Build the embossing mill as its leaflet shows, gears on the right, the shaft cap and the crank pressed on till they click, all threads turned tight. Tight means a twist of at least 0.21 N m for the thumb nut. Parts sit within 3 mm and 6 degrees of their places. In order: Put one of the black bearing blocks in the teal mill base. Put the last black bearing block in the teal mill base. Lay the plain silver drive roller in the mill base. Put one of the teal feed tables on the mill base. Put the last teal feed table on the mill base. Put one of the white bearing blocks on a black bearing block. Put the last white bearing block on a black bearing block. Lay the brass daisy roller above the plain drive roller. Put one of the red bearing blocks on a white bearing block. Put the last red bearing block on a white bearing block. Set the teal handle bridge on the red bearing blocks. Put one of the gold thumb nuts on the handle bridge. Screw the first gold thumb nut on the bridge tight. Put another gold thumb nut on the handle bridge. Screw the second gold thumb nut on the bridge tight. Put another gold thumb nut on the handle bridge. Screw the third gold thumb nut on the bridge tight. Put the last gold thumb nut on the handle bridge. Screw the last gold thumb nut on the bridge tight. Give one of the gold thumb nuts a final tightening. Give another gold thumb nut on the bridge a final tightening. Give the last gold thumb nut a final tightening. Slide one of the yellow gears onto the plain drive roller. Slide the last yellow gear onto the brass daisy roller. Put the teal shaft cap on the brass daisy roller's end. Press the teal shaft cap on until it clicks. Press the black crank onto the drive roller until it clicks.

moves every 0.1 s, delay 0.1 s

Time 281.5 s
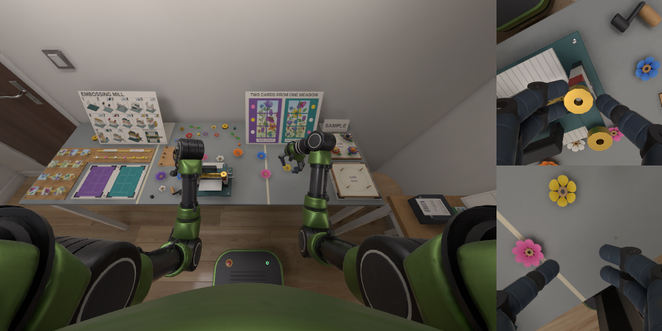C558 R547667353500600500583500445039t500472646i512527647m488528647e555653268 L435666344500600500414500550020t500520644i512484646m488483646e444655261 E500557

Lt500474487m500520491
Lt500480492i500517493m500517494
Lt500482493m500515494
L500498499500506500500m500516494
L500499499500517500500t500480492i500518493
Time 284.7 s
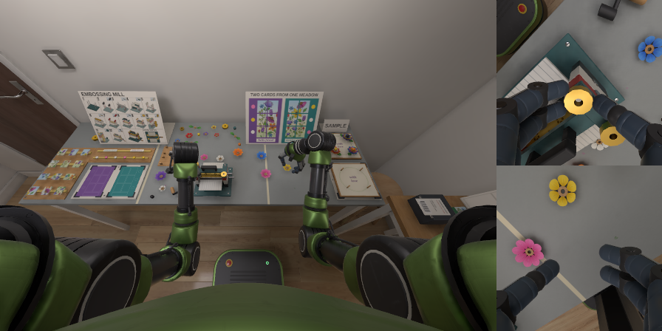C558 R547667353500600500583500445039t500472646i512527647m488528647e555653268 L435666343501600500420501560023t500522644i512482646m488481646e444655259 E500557

hold
Lt500499500i500501500m500501500
Lt500487495i500511496m500509496
Lt500474489i500521492m500518492
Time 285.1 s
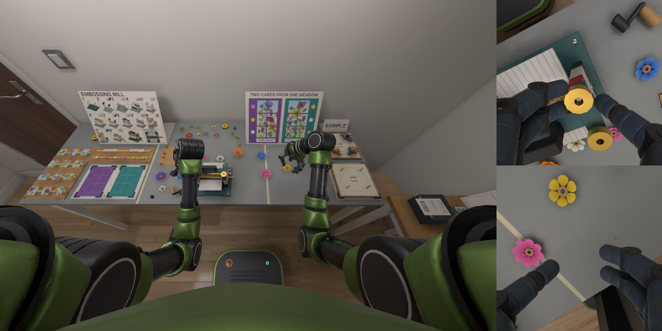C558 R547667353500600500583500445039t500472646i512527647m488528647e555653268 L435665344500600500413500550024t500523646i512482647m488482647e444655261 E500557

Lt500473487i500522490m500521490
hold
Lt500473486i500523489m500523489
Lt500472485i500524489m500524489
L500499499500502500500
L500498499500512500500
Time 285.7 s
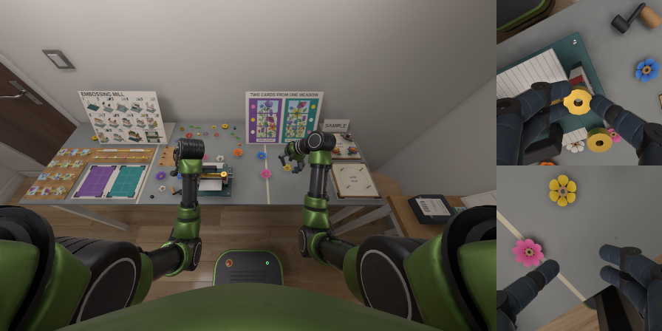C558 R547667353500600500583500445039t500472646i512527647m488528647e555653268 L435666343500600499414500550017t500518644i512485646m488484646e444655261 E500557

L500498499501522500500
L500498499501531500500
L499499498501532500500
L499499498500524500500t500473486i500526488m500522490
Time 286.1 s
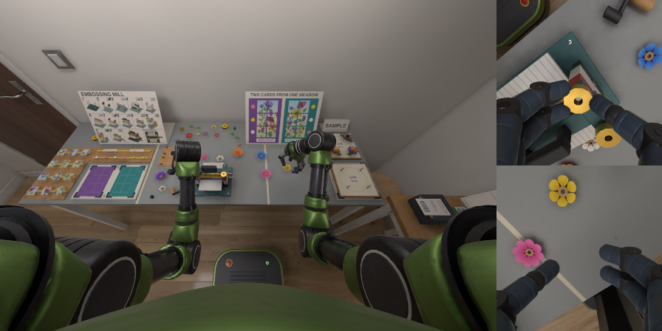C558 R547667353500600500583500445039t500472646i512527647m488528647e555653268 L435666344500600500431501572016t500518643i512483646m488487645e443655257 E500557

L498499497501514500500
Li500528487m500519491
hold
hold
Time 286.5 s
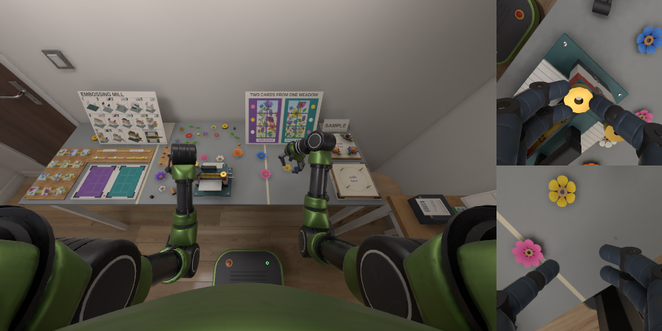C558 R547667353500600500583500445039t500472646i512527647m488528647e555653268 L435666343501600500440500580016t500518643i512483646m488487645e443656256 E500557

L498499498500509501500
L497499498500517501500
L497499498500523500500
L497499498500524500500
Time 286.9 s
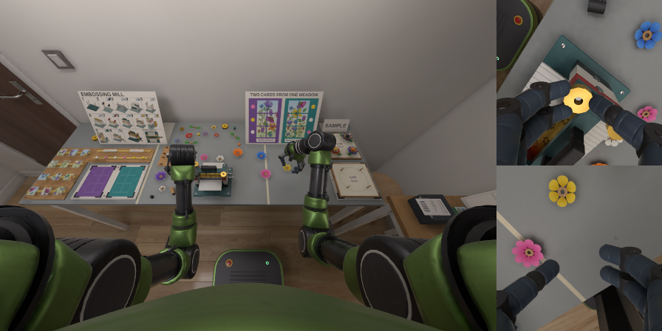C558 R547667353500600500583500445039t500472646i512527647m488528647e555653268 L435666344500600500454500589015t500518643i512484646m488487645e442656255 E500557

L497499498500518500500
hold
hold
hold
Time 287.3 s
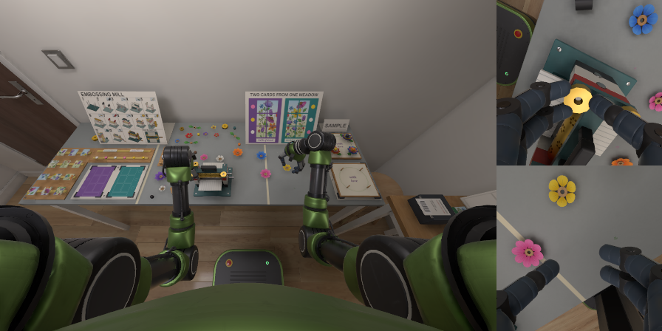C558 R547667353500600500583500445039t500472646i512527647m488528647e555653268 L435666344500600500465500594015t500518643i512484646m488487645e442656254 E500557

hold
L498498498t500486494i500514494m500510496
L499498499t500499500i500501500m500501500
Lt500501500i500499500m500499500
L499498499500500500500t500502500i500498500m500497500
L499499499500491500500t500503500i500498500m500497500
L499500499500479500500
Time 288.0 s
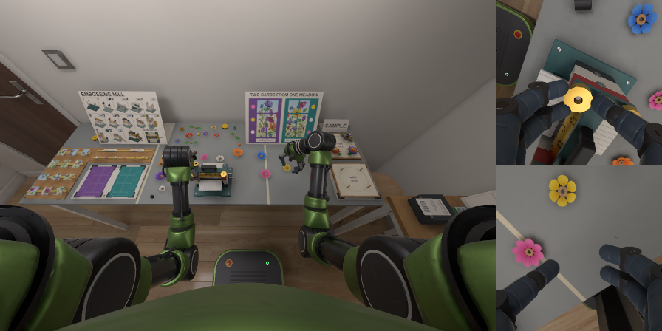C558 R547667353500600500583500445039t500472646i512527647m488528647e555653268 L435665344500600500465500594021t500520644i512481647m488484646e442656254 E500557

L499500498500464500500i500498500
L499500498500455500500t500499499m500499499
L499500499500454501500t500497500m500500499
L500499500500461501500t500503502i500505500m500499501
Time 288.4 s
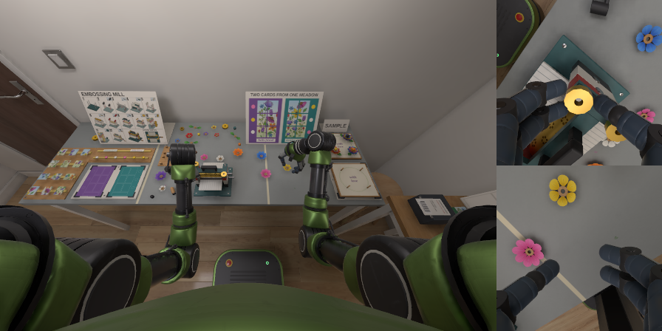C558 R547667353500600500583500445039t500472646i512527647m488528647e555653268 L435666343501600500432501573024t500522643i512479647m488482646e443655258 E500557

L500499499500474501500t500504502i500506500m500498501
Lm500498501
Lt500494499i500505498m500504499
Lt500480493i500513494m500514495
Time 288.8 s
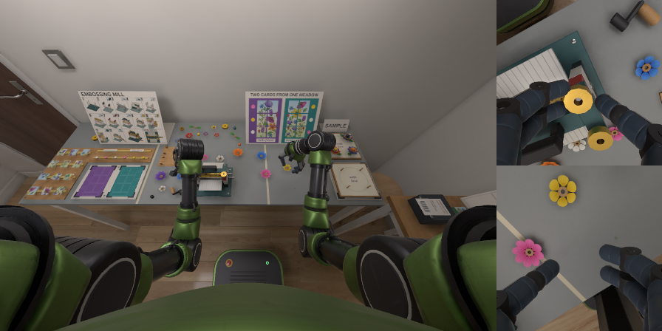C558 R547667353500600500583500445039t500472646i512527647m488528647e555653268 L435665343500600500413500550025t500524645i512483647m488481646e444655261 E500557

Lt500470486i500522489m500523490
Lt500471484i500524488m500524489
Lt500475488i500522490m500522491
Lt500473486i500524489m500524490
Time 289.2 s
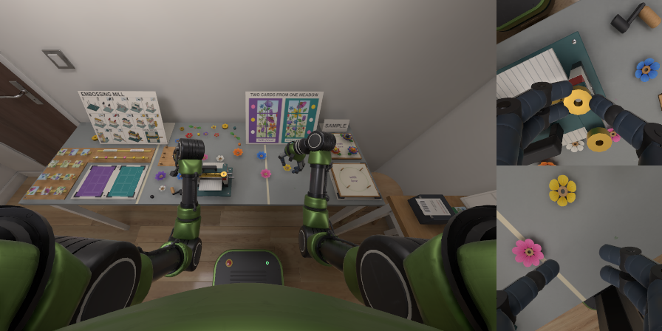C558 R547667353500600500583500445039t500472646i512527647m488528647e555653268 L435666343500600500413500550016t500518643i512485646m488484645e444655261 E500557

hold
L500499499500502500500
L500499499500512500500
L500499499500523500500
L500498499500531500500
L500499499501533500500
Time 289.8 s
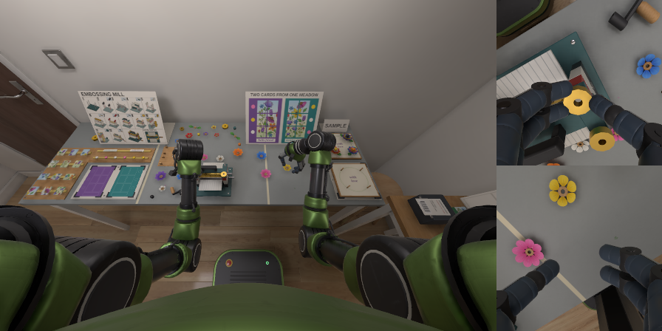C558 R547667353500600500583500445039t500472646i512527647m488528647e555653268 L435666343500600499421501562017t500518643i512485646m488484646e444655259 E500557

L500499499501524500500
L500499499501514500500
Li500521490m500526488
Li500518491
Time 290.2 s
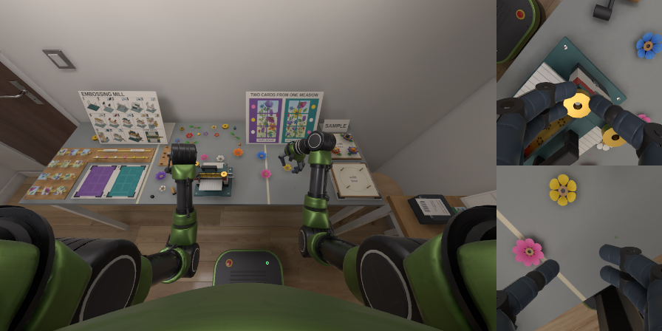C558 R547667354500600500583500445039t500472646i512527647m488528647e556653269 L434666343501600500439501579014t500518643i512490645m488483646e443656256 E500557

hold
hold
L502498500500509500500
L502498500500517500500
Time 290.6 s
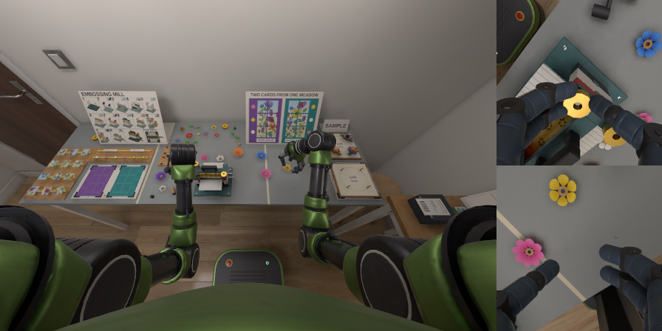C558 R547667354500600500583500445039t500472646i512527647m488528647e556653269 L434666343500600499443501582014t500518643i512490645m488483646e443656256 E500557

L502498501501524500500
L501499500501525500500
L501499500501519500500
hold
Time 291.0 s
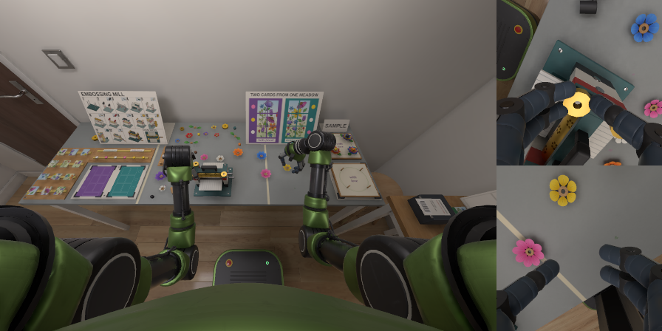C558 R547667353500600500583500445039t500472646i512527647m488528647e555653268 L434666343501600500463500593015t500518643i512487645m488484646e442656254 E500557

hold
L500499499
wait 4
L500498499
hold
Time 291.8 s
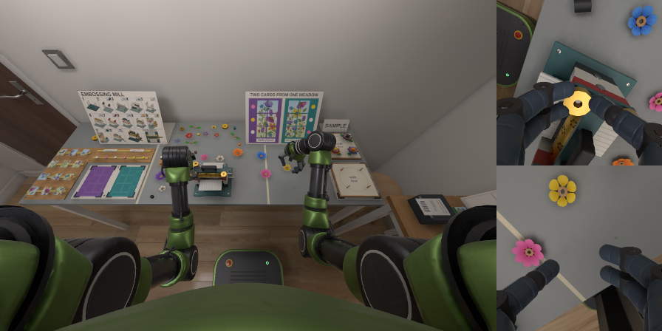C558 R547667353500600500583500445039t500472646i512527647m488528647e555653268 L434666343501600500465500594015t500518643i512487645m488484646e442656254 E500557

hold
R505499505500504500500 Lt500480491i500516494m500520491
R511499514500509500500 Lt500493497i500506498m500507497
R522499530500517500500 Lt500501500i500499500m500499500
R532500545500525500500 Lt500502500i500498500m500498500
R541499558501533500500 Lt500503500i500497500m500497500
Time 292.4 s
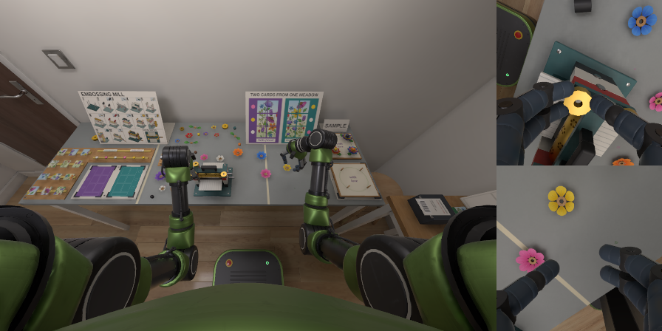C558 R553667362500600499574500432039t500472646i512527647m488528647e557651274 L434665343501600500466500594019t500520644i512485646m488482646e442656254 E500557

R547501565501537500500
R547508564501537500500
R543517559501534499500 L499497498500499500500t500499500i500499500m500499500
R533523545501526499500 L495486494500492500500t500498500
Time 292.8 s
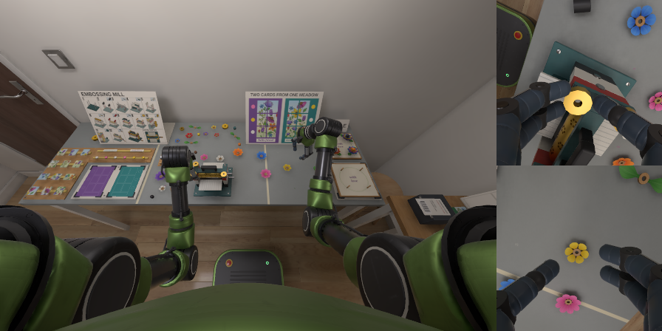C558 R566668380499600499545499411039t500472646i512527647m488528647e561645287 L434665343500600500466500594023t500522643i512483646m488480646e442656254 E500557

R522522530501518499500 L490474490500483500500t500501500i500494499m500495499
R512515515502510499500 L485472486500474500500t500512501i500483500m500486500
L483479485500470500500t500514502
L486489488500476500500t500512502i500487501
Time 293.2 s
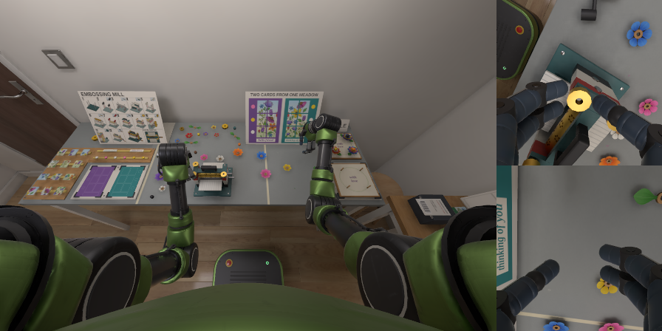C558 R573675390500600499526499403039t500472646i512527647m488528647e562642291 L431658340501600500448500586036t500526644i512474646m488473646e442655257 E500557

L492495492499485501500m500495500
R499500499500500500500 Lt500503500
hold
Lt500501500
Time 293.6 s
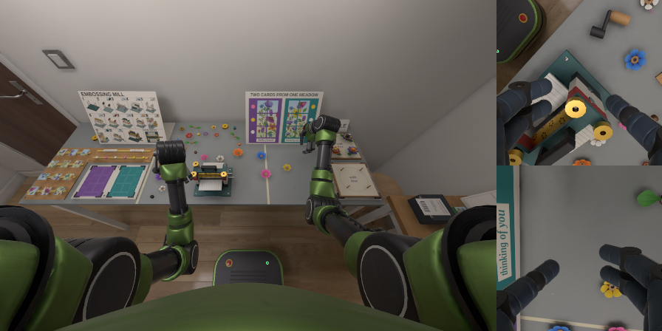C558 R574676390500600500525500403039t500472646i512528647m488528647e562642291 L428657338500600500434500575053t500535645i512466646m488465646e442655258 E500557

L499500499500500500500
hold
hold
L500499499 B500501500
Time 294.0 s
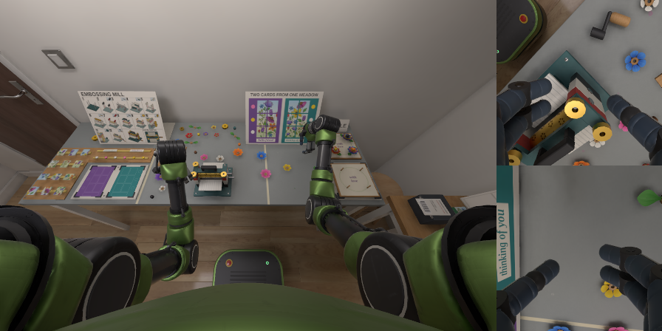C558 R574676390500600500525500403039t500472646i512527647m488528647e562642291 L428657338500600500434500575054t500536645i512466646m488465646e442655258 E500557

B501506500
B502512500
B503519500
R497498500 B504525500
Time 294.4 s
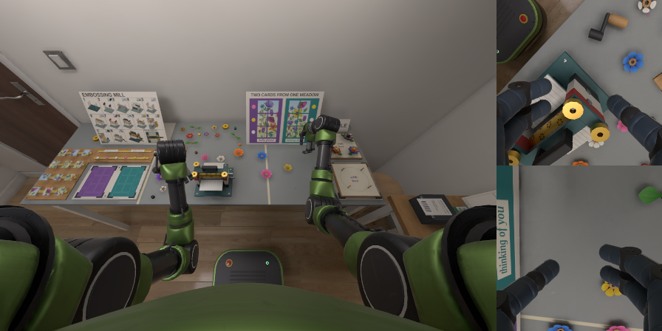C558 R573676390500600500525500403039t500472646i512528647m488528647e560642291 L428656338499600500434500575054t500536645i512466646m488465646e440655258 E500557

B505531500
B506537500
B507542499
B508547499
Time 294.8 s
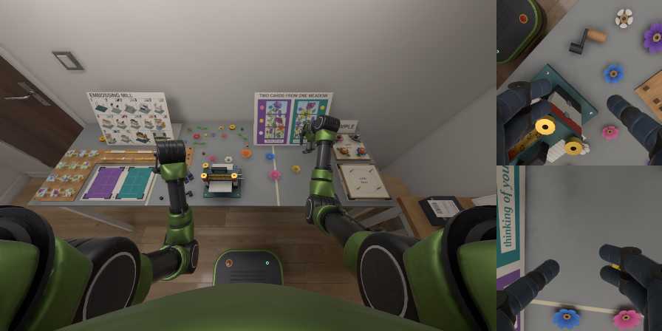C558 R573676390500600500525500403039t500472646i512527647m488528647e559642292 L428656338500600500434500575054t500536645i512466646m488465646e439655259 E500557

B508552500
B509557500
B509561499
B510565499
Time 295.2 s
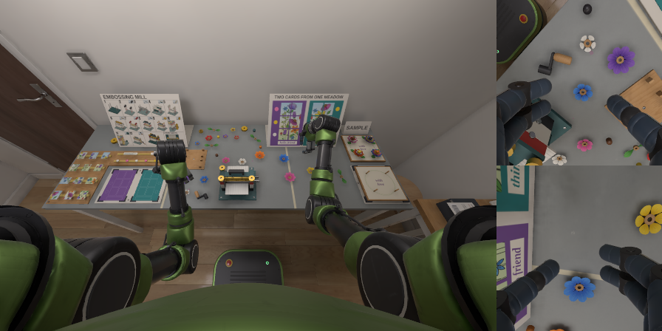C558 R573676390500600500525500403039t500472646i512528647m488528647e559642292 L428656338500600500434500575054t500536645i512466646m488465646e438655259 E500557

B511568500
B511571500
B511572500
B512574499
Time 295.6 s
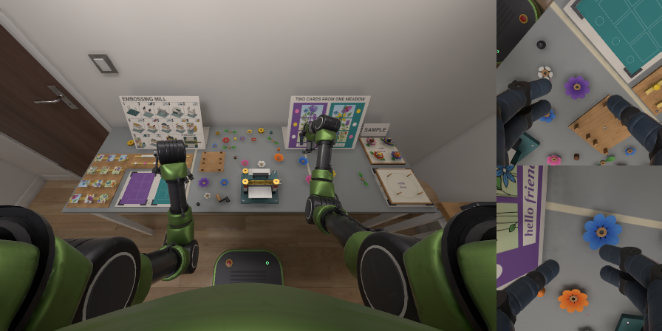C558 R574676390500600500525500403039t500472646i512528647m488528647e562642291 L428657338500600500434500575054t500536645i512466646m488465646e442655258 E500557

B512575499
B512575500
B512575500
B512574500
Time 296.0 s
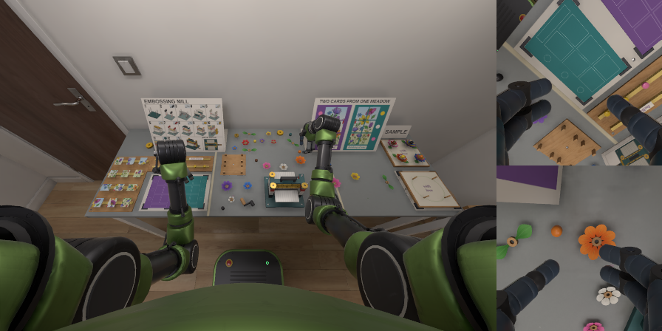C558 R574676390500600500525500403039t500472646i512527647m488528647e559642292 L428657338500600500434500575054t500536645i512466646m488465646e438655259 E500557

B511573499
B511571499
B511569499
B511565500
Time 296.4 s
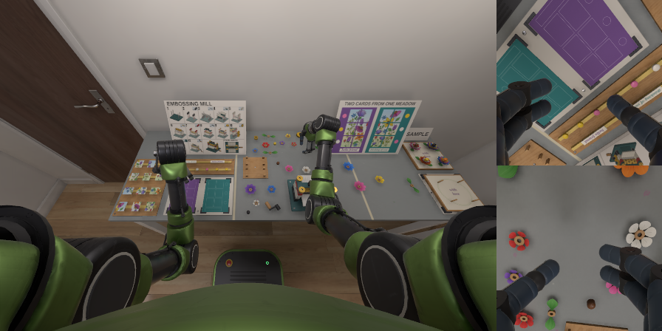C558 R574675390500600500525500403039t500472646i512528647m488528647e559642292 L428657338500600500434500575054t500536645i512466646m488465646e439655259 E500557

B510562500
B509558500
B508554500
B508549500
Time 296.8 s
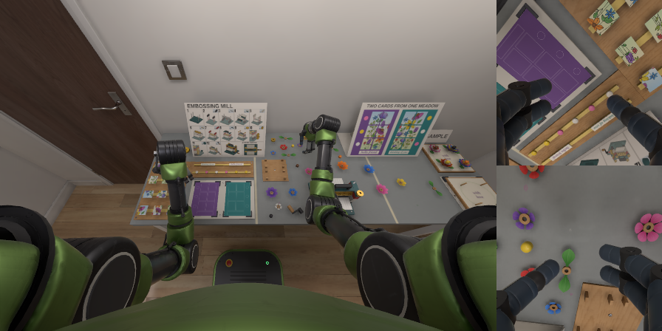C558 R574676390500600500525500403039t500472646i512527647m488528647e563642291 L428657338500600500434500575054t500536645i512466646m488465646e443655258 E500557

B507544499
B506538499
B505533500
B504527500
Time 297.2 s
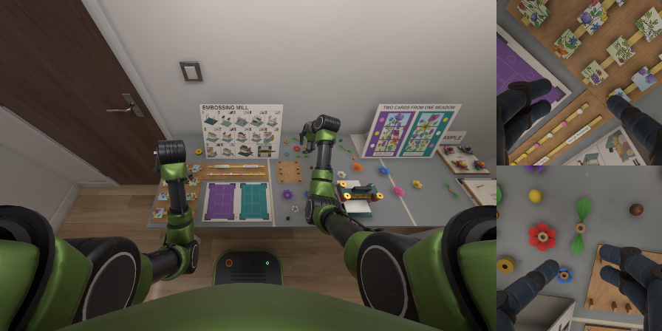C558 R574675390500600500525500403039t500472646i512527647m488528647e562642291 L428657338500600500434500575054t500536645i512466646m488465646e441655258 E500557

B503520500
B502514500
B502508500
hold
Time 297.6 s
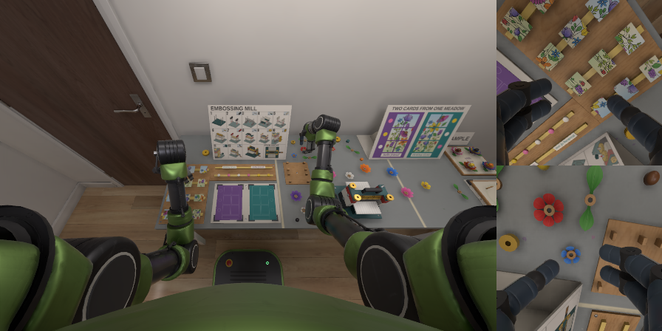C558 R574675390500600500525500403039t500472646i512527647m488528647e563642291 L428657338500600500434500575054t500536645i512466646m488465646e443655258 E500557

hold
hold
hold
hold
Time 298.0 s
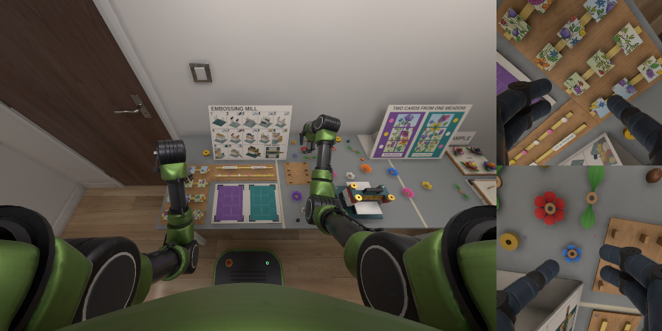C558 R573676390500600500525500403039t500472646i512528647m488528647e562642291 L428656338500600500434500575054t500536645i512466646m488465646e442655258 E500557

hold
R499499507
R499499518
R498499537
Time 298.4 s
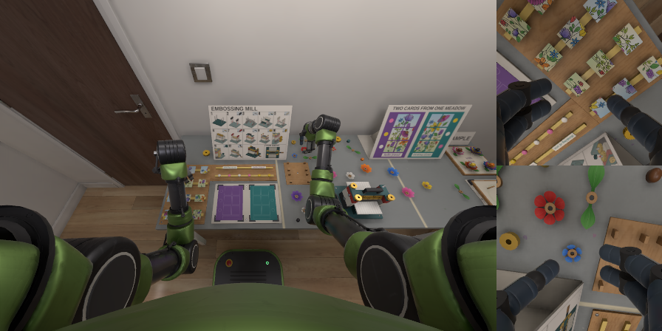C558 R574676391500600500525500403039t500472646i512528647m488528647e563641293 L428657338500600500434500575054t500536645i512466646m488465646e442655258 E500557

R496503552
R496516557
R496529552501499500500
R497527535
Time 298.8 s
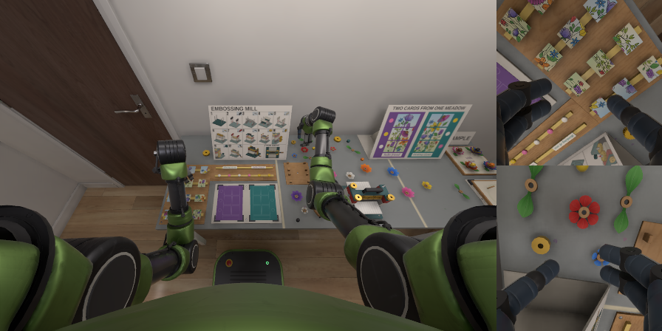C558 R573678408500600499525499403039t500472646i512528647m488528647e564629308 L428657338500600500434500575054t500536645i512466646m488465646e442655258 E500557

R498516519
hold
hold
hold
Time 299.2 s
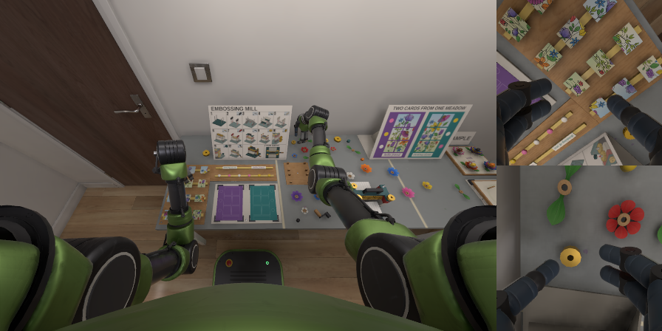C558 R572684415500600500526500404039t500472646i512528647m488528647e564625312 L428656338500600500434500575054t500536645i512466646m488465646e442655258 E500557

hold
hold
hold
hold
hold
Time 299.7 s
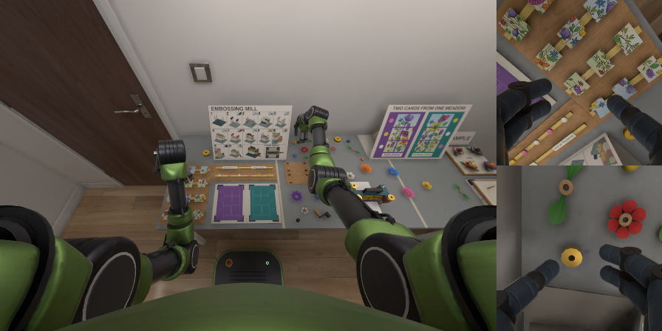C558 R572684415500600500526500403039t500472646i512528647m488528647e564625312 L428657338500600500434500575054t500536645i512466646m488465646e442655258 E500557

hold
R495502502
R490506506
R488512507
R491518505
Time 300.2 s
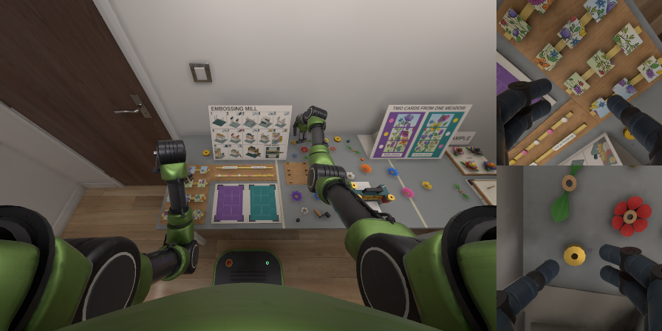C558 R570686416500600500526500403039t500472646i512528647m488528647e563623314 L428657338500600500434500575054t500536645i512466646m488465646e442655258 E500557

R495522502
R498523499500500500500
R499519498
R500513498
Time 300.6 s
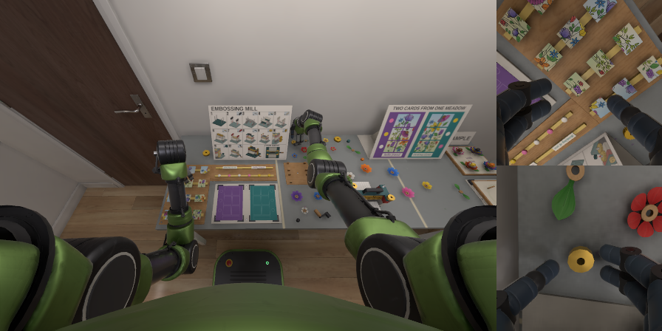C558 R569694417500600500526500403039t500472646i512528647m488528647e563620316 L428657338500600500434500575054t500536645i512466646m488465646e442655258 E500557

R500507499
hold
hold
Rt500504500i500495500m500495500
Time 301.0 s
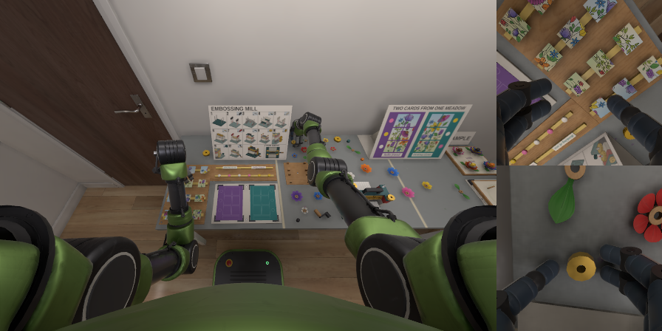C558 R569696417500600500526500403039t500472646i512528647m488528647e563619317 L428657338500600500434500575054t500536645i512466646m488465646e442655258 E500557

Rt500512500i500487500m500488500
Rt500512500m500488500
Rt500512500i500487500m500487500
Rt500502499i500499499m500498499
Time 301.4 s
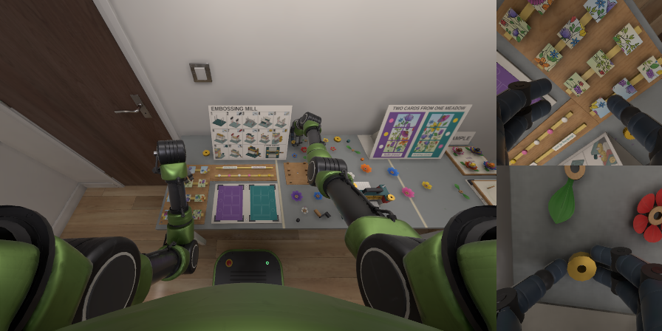C558 R569695417500600500526500403020t500481646i512518648m488519648e563619317 L428657338500600500434500575054t500536645i512466646m488465646e442655258 E500557

R499500498t500504497i500498498m500496498
Rt500506496i500498497m500496497
Rt500508497i500494498m500494498
hold
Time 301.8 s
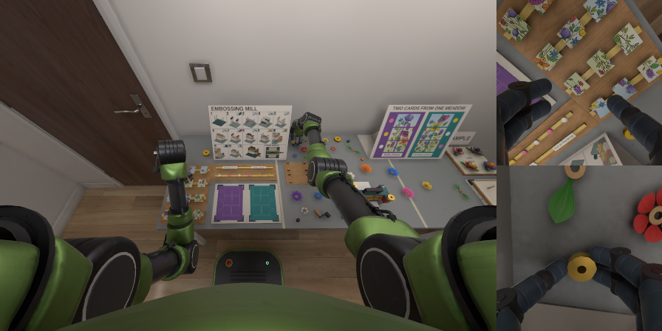C558 R569696417500600500526500403020t500482645i512518646m488519646e563619316 L428657338500600500434500575054t500536645i512466646m488465646e442655258 E500557

Rm500493499
hold
hold
R500492499
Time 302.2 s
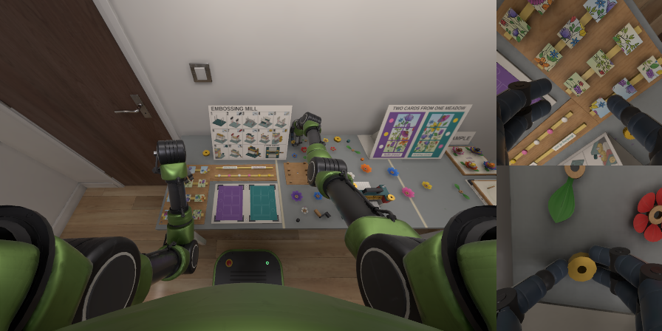C558 R569696417500600500526500403019t500482645i512518646m488518647e563619316 L428657338500600500434500575054t500536645i512466646m488465646e442655258 E500557

R500485499
R500476499
R502473497
R508478495
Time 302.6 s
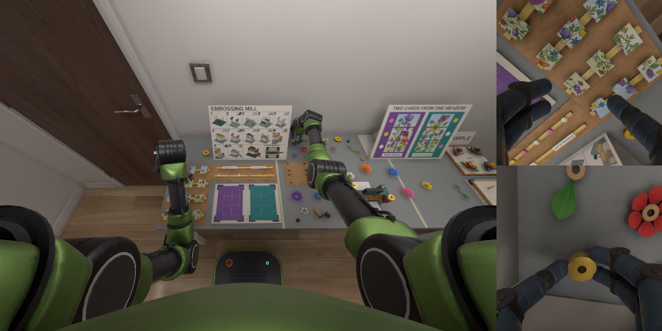C558 R569690417500600500526500404019t500482645i512518646m488519647e562622315 L428657338500600500434500575054t500536645i512466646m488465646e442655258 E500557

R516487492
R525494487501495499500
R531496483504489497500
R533496478509477494500
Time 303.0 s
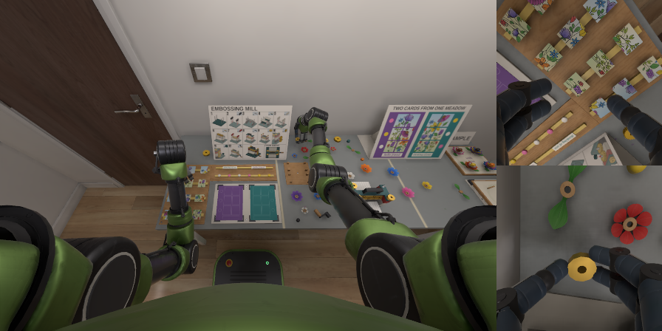C558 R576687414501600502530501405019t500482645i512518646m488519647e565625311 L428657338500600500434500575054t500536645i512466646m488465646e442655258 E500557

R532496475513466491500
R531495473517457485500
R530495472520453480500
R530495472521451475500
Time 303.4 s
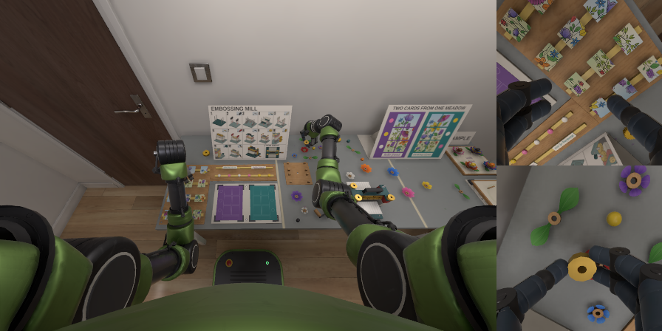C558 R586686406511597521568508427019t500482645i512518646m488519647e569636298 L428656338500600500434500575054t500536645i512466646m488465646e442655258 E500557

R530495472520451471500
R530495472518452467500t500506499i500495499m500492497
R529496472515454464500
R530495472510456462500
